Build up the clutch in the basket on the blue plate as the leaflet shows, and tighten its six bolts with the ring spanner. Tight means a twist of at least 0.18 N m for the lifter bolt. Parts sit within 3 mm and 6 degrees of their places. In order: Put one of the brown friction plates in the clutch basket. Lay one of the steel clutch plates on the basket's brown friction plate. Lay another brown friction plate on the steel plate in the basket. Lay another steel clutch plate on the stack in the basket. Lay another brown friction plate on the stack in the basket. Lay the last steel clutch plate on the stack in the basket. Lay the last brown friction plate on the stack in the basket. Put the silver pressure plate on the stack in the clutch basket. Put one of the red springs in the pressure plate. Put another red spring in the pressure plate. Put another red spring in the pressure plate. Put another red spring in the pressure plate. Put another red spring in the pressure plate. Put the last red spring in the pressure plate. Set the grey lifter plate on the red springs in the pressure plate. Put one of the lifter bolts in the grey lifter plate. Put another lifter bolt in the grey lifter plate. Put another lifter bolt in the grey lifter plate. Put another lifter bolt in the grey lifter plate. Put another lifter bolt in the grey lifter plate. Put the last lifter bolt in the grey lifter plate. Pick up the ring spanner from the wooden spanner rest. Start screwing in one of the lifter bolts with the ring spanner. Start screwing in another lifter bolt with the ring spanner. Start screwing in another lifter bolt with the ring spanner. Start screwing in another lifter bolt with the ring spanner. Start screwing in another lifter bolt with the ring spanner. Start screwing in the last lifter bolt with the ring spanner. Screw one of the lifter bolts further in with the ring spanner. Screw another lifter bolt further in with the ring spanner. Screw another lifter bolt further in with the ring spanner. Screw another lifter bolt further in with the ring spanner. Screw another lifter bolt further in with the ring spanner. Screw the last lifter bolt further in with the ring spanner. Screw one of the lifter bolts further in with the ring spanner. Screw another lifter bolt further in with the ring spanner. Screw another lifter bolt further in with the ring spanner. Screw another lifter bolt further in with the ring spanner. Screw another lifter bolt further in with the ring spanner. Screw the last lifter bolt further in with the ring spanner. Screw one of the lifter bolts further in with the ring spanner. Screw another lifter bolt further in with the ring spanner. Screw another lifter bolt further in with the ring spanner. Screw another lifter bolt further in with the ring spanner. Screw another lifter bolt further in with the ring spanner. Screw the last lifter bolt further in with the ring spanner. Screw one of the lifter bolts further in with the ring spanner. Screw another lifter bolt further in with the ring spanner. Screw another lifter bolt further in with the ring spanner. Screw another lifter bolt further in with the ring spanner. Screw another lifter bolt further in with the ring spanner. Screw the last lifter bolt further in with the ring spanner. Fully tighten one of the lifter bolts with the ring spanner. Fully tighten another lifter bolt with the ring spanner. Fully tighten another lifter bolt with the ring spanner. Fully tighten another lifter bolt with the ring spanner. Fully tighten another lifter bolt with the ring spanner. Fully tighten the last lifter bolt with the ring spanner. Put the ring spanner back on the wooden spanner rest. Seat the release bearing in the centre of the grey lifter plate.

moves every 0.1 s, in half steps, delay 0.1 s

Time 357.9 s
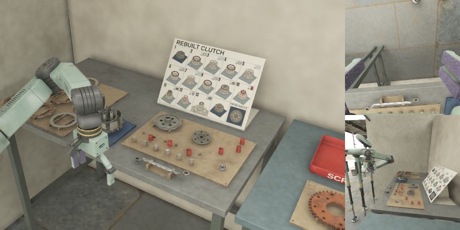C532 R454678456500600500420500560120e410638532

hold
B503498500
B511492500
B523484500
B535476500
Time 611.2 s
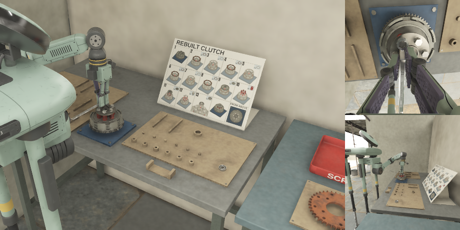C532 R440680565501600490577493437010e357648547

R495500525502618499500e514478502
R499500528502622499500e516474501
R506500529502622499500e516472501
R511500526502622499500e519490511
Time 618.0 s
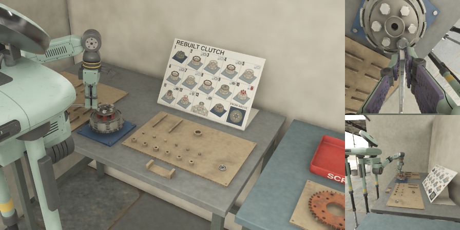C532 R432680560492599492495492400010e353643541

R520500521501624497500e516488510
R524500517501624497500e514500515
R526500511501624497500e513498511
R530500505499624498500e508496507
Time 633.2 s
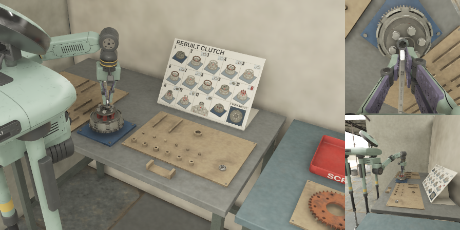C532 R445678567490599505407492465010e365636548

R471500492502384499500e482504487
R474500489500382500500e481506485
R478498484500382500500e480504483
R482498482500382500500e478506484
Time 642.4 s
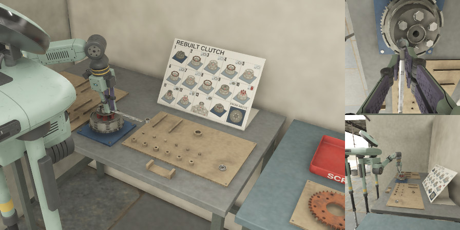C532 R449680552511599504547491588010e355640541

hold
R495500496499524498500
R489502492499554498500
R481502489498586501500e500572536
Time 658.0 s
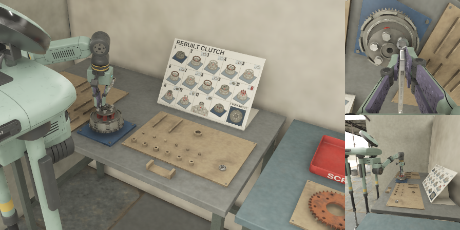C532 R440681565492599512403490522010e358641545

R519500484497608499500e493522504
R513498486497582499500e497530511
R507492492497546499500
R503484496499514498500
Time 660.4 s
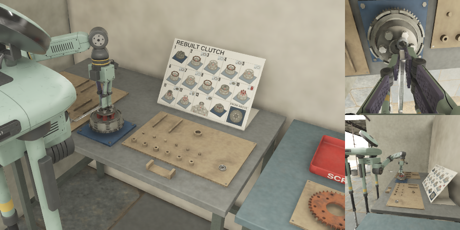C532 R445678559504599488589491455010e358638543

R535500502499384503500e513500511
R538498508497386508500e529492521
R539498514495384512500e541494531
R531500520491380514500e541496531
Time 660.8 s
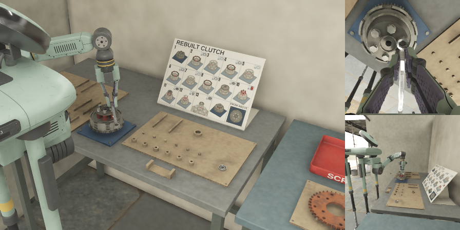C532 R452678560508599494593494536010e360638545

R522502520489390513500e533492521
R515502520488412511500e525484510
R509504513488440508500e518494509
R504506507495472503500e505504506
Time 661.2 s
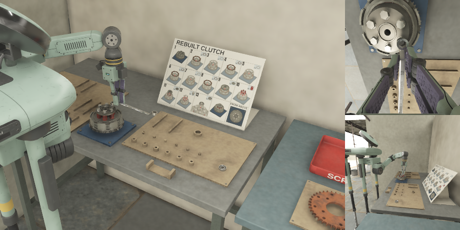C532 R457679564504599491548506588010e367635549

R498506501e497508504
R496502493502500499500
R495502491509500495500
R495502491523500488500
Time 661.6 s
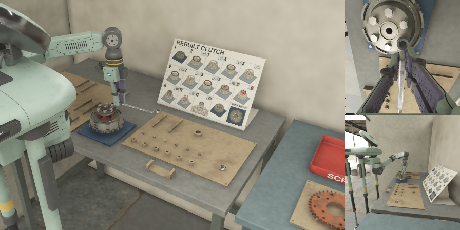C532 R456680564504599491541507591010e368636550

R498502492528500484500
R499500494
R501500497503500496500
hold
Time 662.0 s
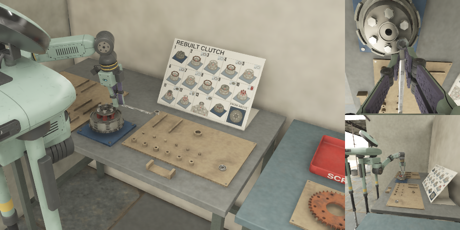C532 R456680563512599506541490591010e361636545

hold
R495500494499524498500
R488500490499552498500
R483502489500586500500
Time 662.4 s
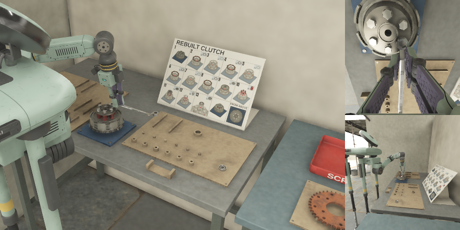C532 R455680562513599505550490586010e361637545

R477502490498610501500e501580538
R474502493499620503500e507570535
R474500498499618503500e504522512
R475500504501616502500e504500503
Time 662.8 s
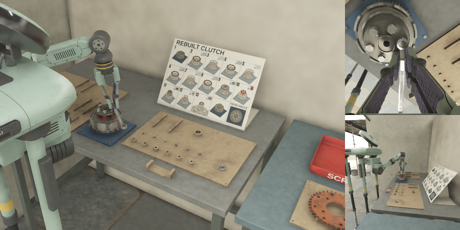C532 R452680560513599494595490528010e360651551

R476500510501616502500e504488500
R479500515501618502500e509480500
R481500519503620501500e512470496
R485500523502618499500e514468497
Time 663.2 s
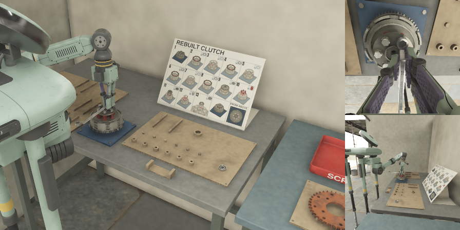C532 R447680561504599487585490448010e361650551

R491500527502622499500e520472503
R497500529502626499500e521466502
R504500529504626498500e523474506
R509500527502624499500e525484510
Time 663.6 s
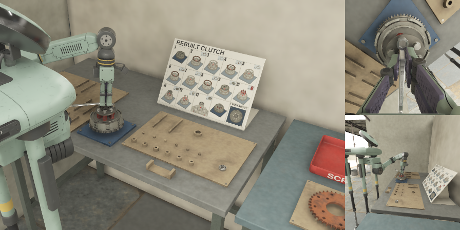C532 R444680565492599488516490402010e364644551

R515500526501624497500e524484508
R520500521501626497500e521484505
R524500517501624497500e515492508
R528500510501622497500e514502511
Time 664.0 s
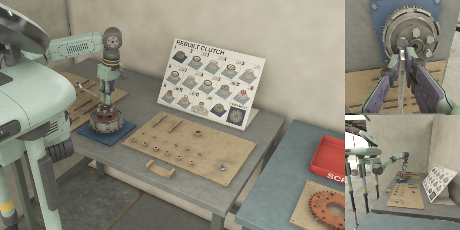C532 R446680570486599499434490425010e368641553

R530500505499626498500e510508511
R530500498498626496500e504502503
R529500492498626496500e500512504
R527500486497626499500e494510501
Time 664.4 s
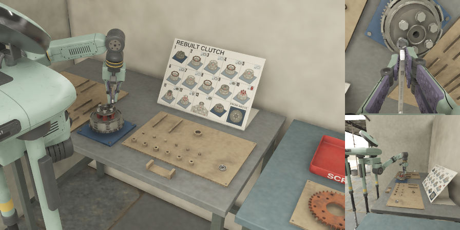C532 R451681572490599510401490504010e370641554

R522500482497622499500e493522504
R518500482497606499500e496530509
R513500486497580499500e492516502
R507494492497546499500e495488491
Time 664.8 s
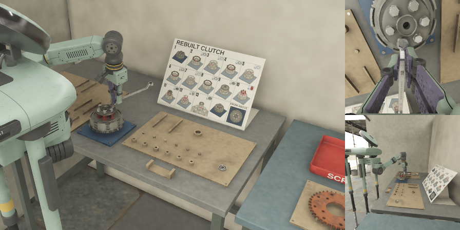C532 R455681570500599514433490574010e369645555

R503486496497514499500e496480488
R498486501497482499500
R496492505500456500500
R488498508500426500500e505470488
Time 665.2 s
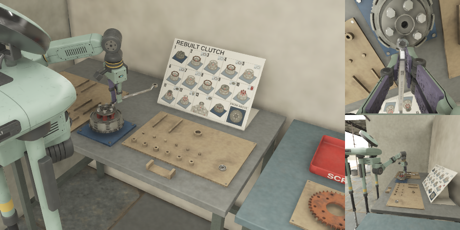C532 R456679569501599512436491576010e368642553

R484498508500400500500e504462482
R479500507500384500500e505472488
R476500501502380499500e503478489
R475500495502380499500e498496496
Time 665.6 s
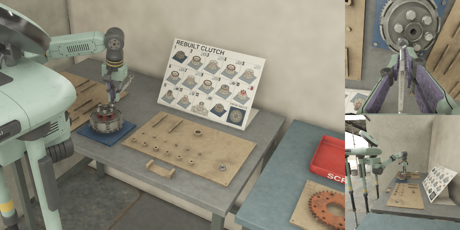C532 R451679570491599509401491505010e369635550

R473498491500380500500e497504499
R477498485500382500500e492504497
R478498480500382500500e490502494
R483500475500378500500e485506492
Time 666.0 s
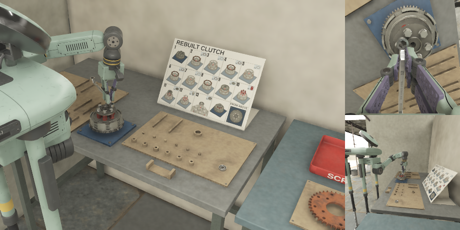C532 R447678568487599501424491436010e368635550

R486500473500380500500e482508491
R492500471500380500500e480506488
R497500468500380500500e478510489
R501500468498380501500e479508486
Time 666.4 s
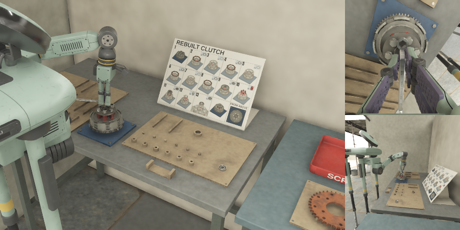C532 R444679562492599491499491400010e364636547

R505498470498380501500e479506486
R510498472500382500500e481504485
R517500476500384500500e485504488
R519500479498384501500e488504490
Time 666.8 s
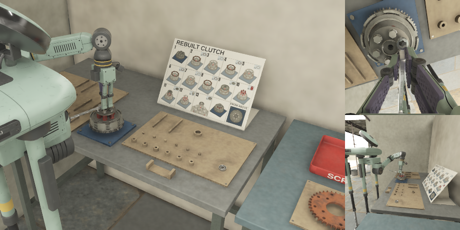C532 R446679556502599488574491433010e360638544

R521498485498384501500e492502493
R524498490499386503500e503504505
R529500494497384508500e517490511
R530500501496384513500e532484519
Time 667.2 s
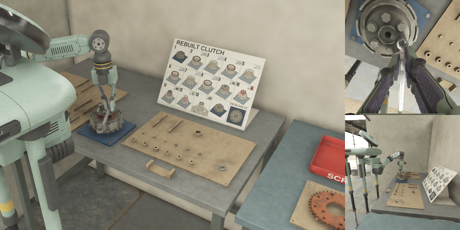C532 R452678553509599493598493520010e359638544

R526500511492384515500e538490526
R523500518489392514500e533498526
R516502519488412511500e528502524
R509504513490442507500e517498511
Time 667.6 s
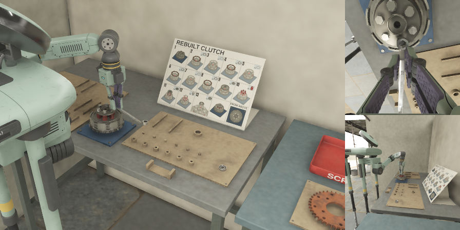C532 R456679556504600491559505581010e366636549

R504506507495472503500e506498504
R500506500e499500498
R497502495502498499500e494502496
R494502492510500493500
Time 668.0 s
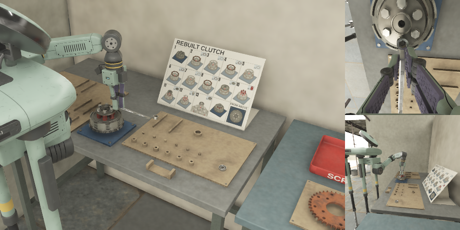C532 R457680557504599490548507587010e367636549

R493502490521500485500
R495504491525502483500
R499502494515500490500
hold
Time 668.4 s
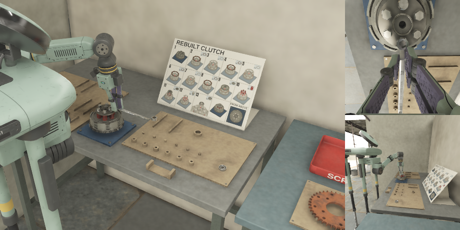C532 R456680555512599504548490587010e360637545

hold
R495500496499526498500
R489502492499554498500
R481502489499586498500
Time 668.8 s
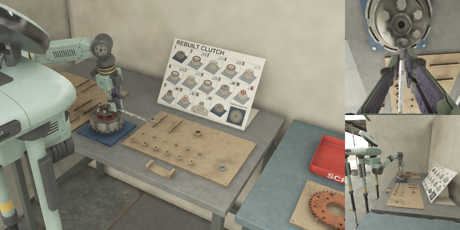C532 R455680555513599503557490581010e360638544

R475502490500608500500e502584539
R473502496501618502500e510572537
R473502500499618503500e506528515
R474500507501618502500e502486495
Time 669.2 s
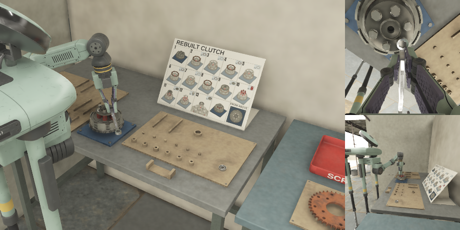C532 R451681553512599493597489520010e359653551

R477500512501618502500e498466487
R480500517503618501500e506470495
R483500520503618501500e512466496
R488500524504620500500e516470501
